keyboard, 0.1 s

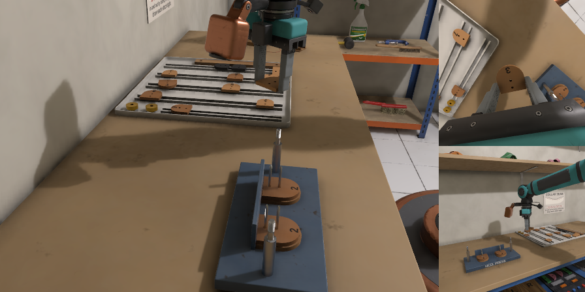R 103 269 751, 0 100 1, 65 0 -76, 53. Camera 1213, 0 48 87, 100 -1 0

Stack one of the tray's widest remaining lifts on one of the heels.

> a3 s30 e6 x8
